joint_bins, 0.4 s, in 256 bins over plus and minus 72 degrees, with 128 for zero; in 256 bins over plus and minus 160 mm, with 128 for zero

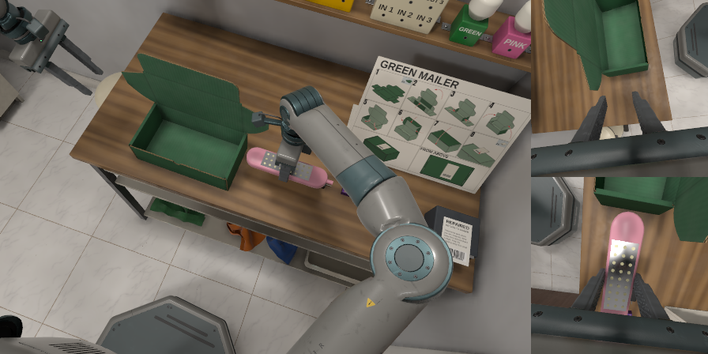R joints 113 24 -116 84 113 -77 -42, 676 -139 854, 0 0 -100, 100 8 0, 53. L joints 107 63 -89 90 109 -86 -57, 639 393 950, 19 -33 -93, -98 -8 -17, 50. Torso joints 517. Base. Camera 280 -209 1659, 39 13 -91, 41 -91 5

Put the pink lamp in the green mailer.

127 108 131 120 132 129 140 83 128 128 128 128 128 128 128 99 127 128 128 128
